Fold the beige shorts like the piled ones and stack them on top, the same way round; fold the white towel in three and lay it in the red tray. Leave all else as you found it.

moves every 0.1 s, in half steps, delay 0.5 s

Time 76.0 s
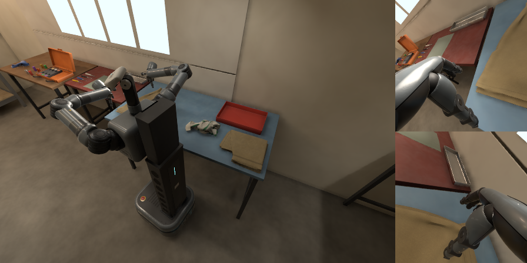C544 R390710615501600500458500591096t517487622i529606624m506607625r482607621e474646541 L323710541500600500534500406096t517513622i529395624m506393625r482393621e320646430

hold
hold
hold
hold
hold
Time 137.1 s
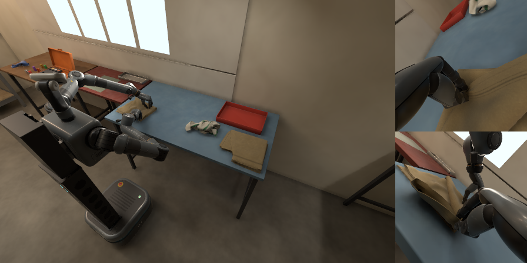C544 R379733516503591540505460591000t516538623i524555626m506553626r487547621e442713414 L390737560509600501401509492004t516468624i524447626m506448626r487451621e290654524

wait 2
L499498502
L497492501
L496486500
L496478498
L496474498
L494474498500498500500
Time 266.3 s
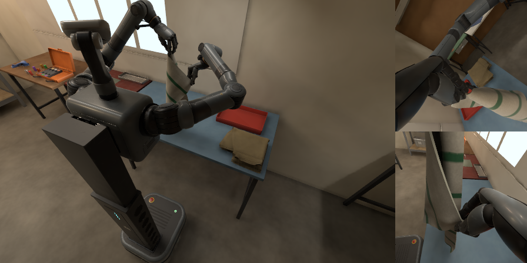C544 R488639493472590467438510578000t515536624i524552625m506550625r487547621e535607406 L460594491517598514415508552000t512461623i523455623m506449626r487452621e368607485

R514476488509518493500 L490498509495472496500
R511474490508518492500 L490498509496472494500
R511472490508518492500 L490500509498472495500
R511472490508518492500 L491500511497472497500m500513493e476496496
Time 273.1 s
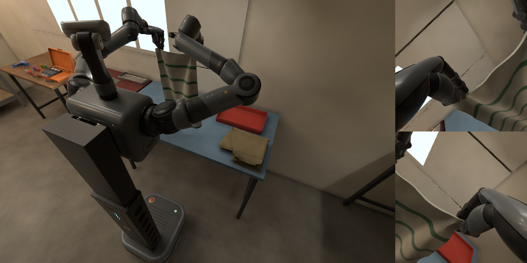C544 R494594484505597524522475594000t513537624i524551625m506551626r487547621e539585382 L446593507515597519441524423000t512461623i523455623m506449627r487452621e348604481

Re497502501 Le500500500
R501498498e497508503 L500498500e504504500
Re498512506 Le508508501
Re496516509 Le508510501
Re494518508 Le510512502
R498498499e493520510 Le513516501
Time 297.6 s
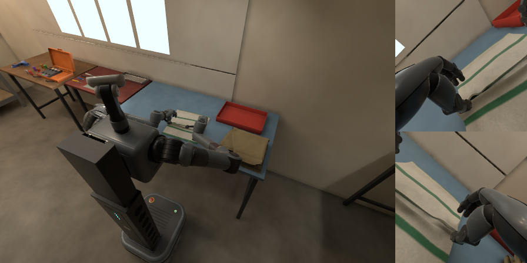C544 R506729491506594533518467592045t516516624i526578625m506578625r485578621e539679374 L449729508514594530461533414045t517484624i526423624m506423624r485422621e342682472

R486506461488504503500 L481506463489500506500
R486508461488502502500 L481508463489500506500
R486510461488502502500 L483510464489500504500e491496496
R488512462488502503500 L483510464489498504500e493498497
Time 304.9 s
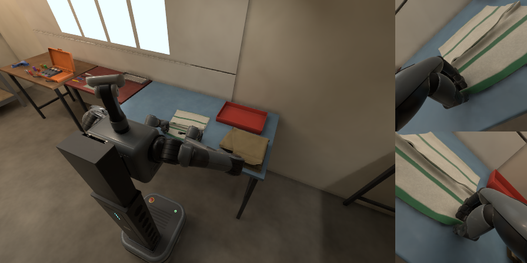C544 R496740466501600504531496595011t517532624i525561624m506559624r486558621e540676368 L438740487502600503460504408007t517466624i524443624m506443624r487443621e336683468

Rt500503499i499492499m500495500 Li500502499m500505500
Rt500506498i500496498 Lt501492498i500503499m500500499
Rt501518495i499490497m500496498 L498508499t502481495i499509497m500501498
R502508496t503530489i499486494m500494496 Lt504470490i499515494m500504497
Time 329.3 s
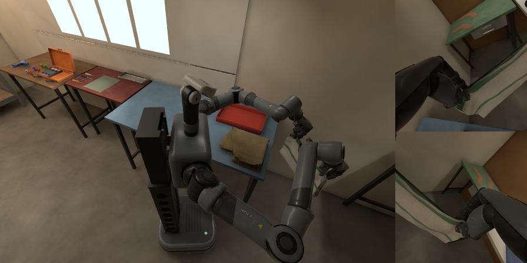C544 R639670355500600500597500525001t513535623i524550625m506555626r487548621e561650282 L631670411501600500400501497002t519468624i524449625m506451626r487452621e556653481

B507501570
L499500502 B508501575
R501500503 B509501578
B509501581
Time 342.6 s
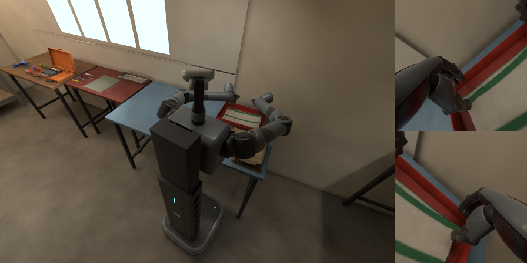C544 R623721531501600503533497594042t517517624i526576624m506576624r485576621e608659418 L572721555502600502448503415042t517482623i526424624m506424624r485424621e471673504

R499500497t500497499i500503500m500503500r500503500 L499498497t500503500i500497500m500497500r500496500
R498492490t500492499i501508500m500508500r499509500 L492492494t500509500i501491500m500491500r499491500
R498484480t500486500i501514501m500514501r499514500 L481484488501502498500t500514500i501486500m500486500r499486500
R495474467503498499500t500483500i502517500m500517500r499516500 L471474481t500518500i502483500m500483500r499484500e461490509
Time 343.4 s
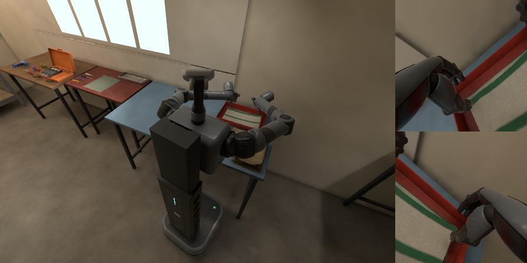C544 R623718530501600503533496594048t517515623i526579624m506579624r485579621e610656416 L571718555502600503448504415048t517485623i526421624m506421624r485421621e470671505

R493466456503498499500 L462466473501502498500r500496500e456486501
R493466456r500503500 L462464473e452484499
R493466456 L461464474503500499500
R493464456502498501500 L461464474503500499500
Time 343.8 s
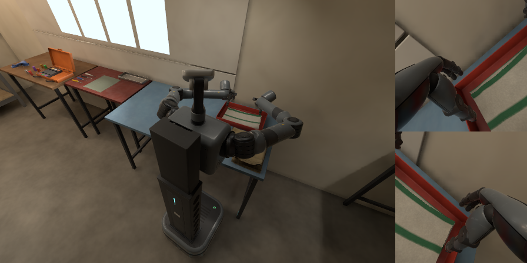C544 R622711522502600505533494594091t517493623i528600625m506601625r483600622e615653406 L564711550503600505448506415091t517507623i528401625m506399625r483400621e459669506

R495464456503498499500 L463466475
R495466456 L463464475500502500500
R493466456502500501500 L462466473503502499500
R492466457503498499500 L462464473
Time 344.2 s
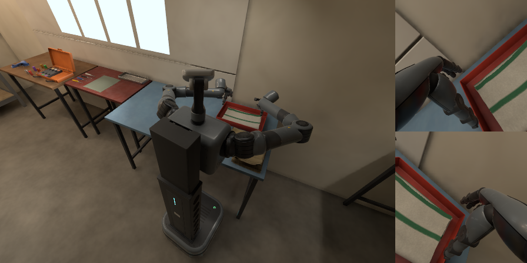C544 R620704512503600508532491594096t517487622i529606623m506607625r482607621e619648395 L555704544505600507446508416096t517513622i529394624m506393625r482393621e449666506

R492466457503498499500 L462464473503502499500
R493464456 L461466474
R493468456502500501500e494472454 L463466475
R495472465 L472472479501500498500e470470489
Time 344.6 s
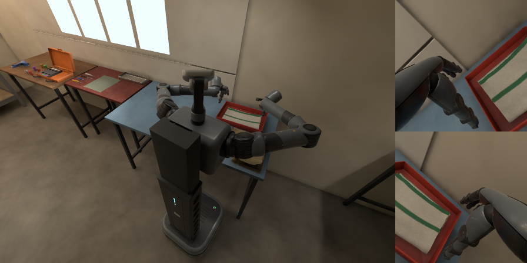C544 R619696502503599510531490595096t517487622i529606623m506607625r482607621e621644385 L547696538506599508446510416096t517513622i529394624m506393625r482393621e440662505

R497480477500498500500 L480480487e478480490
R498492488 L490488493e489488495
R499498497500500500500 L496498498e496492498
R500502500
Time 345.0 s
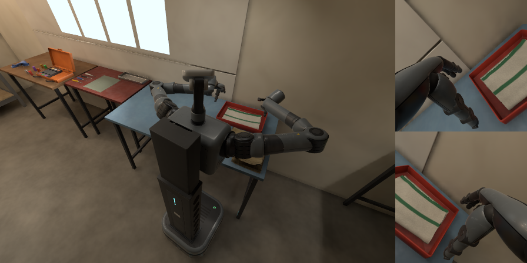C544 R617688493504599512530487595096t517487622i529606623m506607625r482607621e621640374 L538688532507599511445513417096t517513622i529394624m506393625r482393621e430658503

hold
hold
B495500500
B487500500
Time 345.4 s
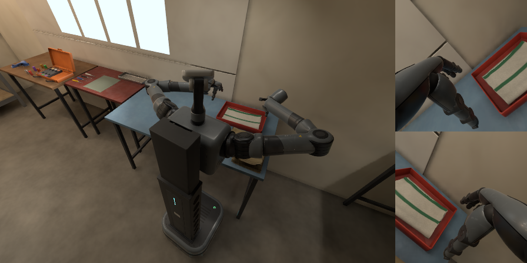C544 R616683487504599513529486595096t517487622i529606623m506607625r482607621e620636368 L533683529508599511446514417096t517513622i529394624m506393625r482393621e425653500

B477500500
B468500500
B459500500
B452500501
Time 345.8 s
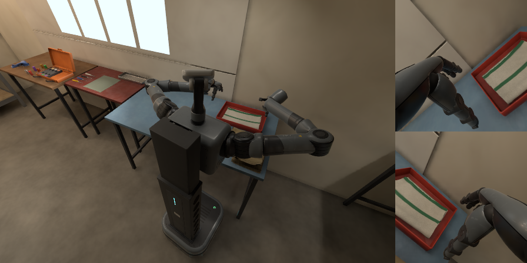C544 R616684487504599513530486595096t517487622i529606623m506607625r482607621e620636368 L533684529508599511446514417096t517513622i529394624m506393625r482393621e425653500

B446500501
B441500501
B436500500
B433500500
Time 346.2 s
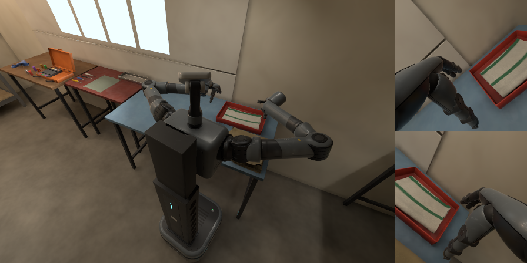C544 R611684480504599513530487595096t517487622i529606623m506607625r482607621e615636360 L528684522508599511446513417096t517513622i529394624m506393625r482393621e420653493

B432500500
B432500501
B434500501
B436500501
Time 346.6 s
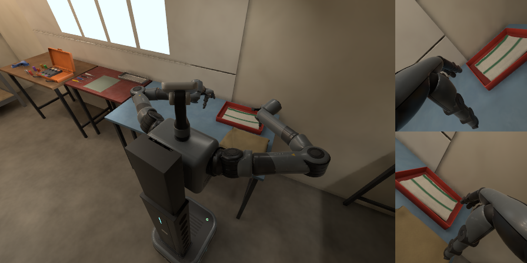C544 R598684460504599513529486595096t517487622i529606623m506607625r482607621e602636341 L515684502508599511446513417096t517513622i529394624m506393625r482393621e407653473

B440500500
B445500500
B451500500
B459500501
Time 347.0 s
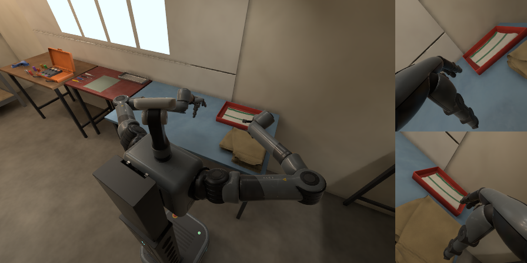C544 R581683435504599513529486595096t517487622i529606623m506607625r482607621e586636316 L498683477508599511446514417096t517513622i529394624m506393625r482393621e390653448

B467500501
B476500500
B485500500
B494500500
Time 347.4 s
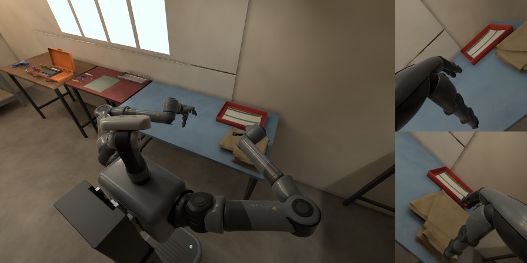C544 R566683412504599513529486595096t517487622i529606623m506607625r482607621e571636294 L483683454508599511446514417096t517513622i529394624m506393625r482393621e375653425

hold
hold
B500500500
hold
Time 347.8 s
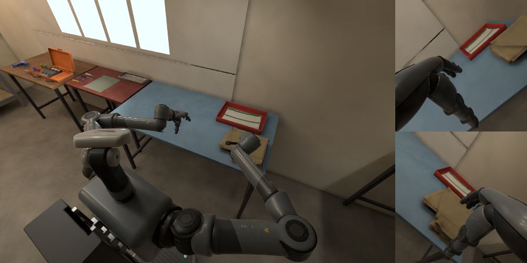C544 R558683400504599514529486595096t517487622i529606623m506607625r482607621e563636281 L475683442508599511446514417096t517513622i529394624m506393625r482393621e367653413

hold
hold
hold
hold
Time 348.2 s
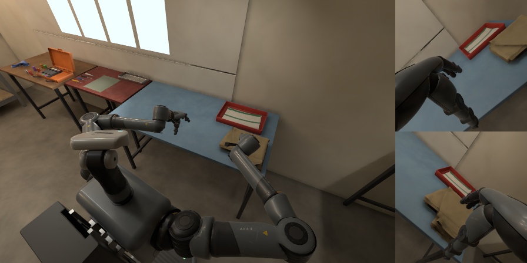C544 R557684399504599513529486595096t517487622i529606623m506607625r482607621e562636280 L474684441508599511446514417096t517513622i529394624m506393625r482393621e366653411

hold
hold
hold
hold
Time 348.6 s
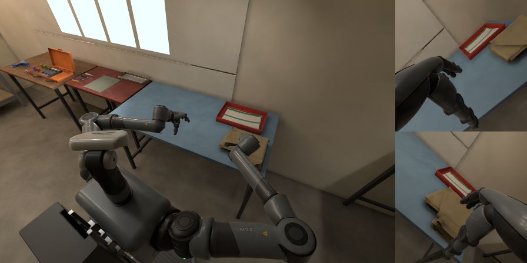C544 R557684399504599513529486595096t517487622i529606623m506607625r482607621e562636280 L474683441508599511446514417096t517513622i529394624m506393625r482393621e366653411

hold
hold
hold
hold
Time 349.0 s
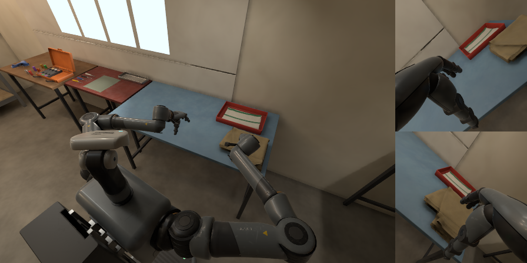C544 R557684399504599513529486595096t517487622i529606623m506607625r482607621e562636280 L474684441508599511446514417096t517513622i529394624m506393625r482393621e366653411

hold
hold
hold
hold
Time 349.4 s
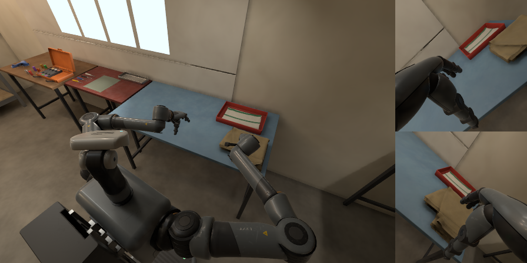C544 R557684399504599513529486595096t517487622i529606623m506607625r482607621e562636280 L474684441508599511446514417096t517513622i529394624m506393625r482393621e366653411

done
